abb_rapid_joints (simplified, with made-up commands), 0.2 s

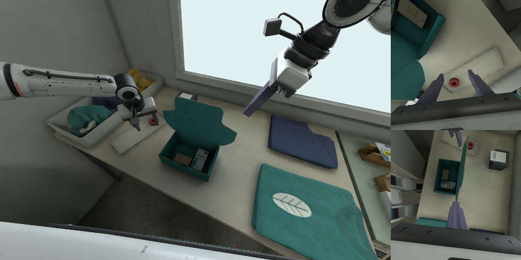R joints 115 42 -100 100 114 -76 -17, 476 -119 309, 10 29 -95, 96 -29 1, 0. L joints 104 46 -122 98 79 -62 85, 550 287 119, 28 11 -95, -49 87 -4, 76. Torso joints 388. Base. Head 7 49. Camera 148 9 575, 66 8 -75, 12 -99 0
T_ROB_R: MoveAbsJ [114.8,42.3,-100.3,100.3,113.8,-75.9,-16.9], v10, fine, tool0;
T_ROB_R: g_MoveTo 0.0;
T_ROB_L: MoveAbsJ [104.3,45.6,-122.3,97.5,79.0,-61.9,85.2], v10, fine, tool0;
T_ROB_L: g_MoveTo 76.5;
Set_torso [388.2];
Set_base [0.0,0.0,0.0];
Set_head [6.7,48.7];

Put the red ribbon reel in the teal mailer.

T_ROB_R: MoveAbsJ [114.8,42.2,-100.3,100.2,113.8,-76.0,-16.9], v10, fine, tool0;
T_ROB_L: MoveAbsJ [101.8,46.0,-121.7,88.6,80.4,-55.8,67.1], v300, fine, tool0;
Set_base [0.1,-0.2,0.0];
Set_head [6.7,48.5];
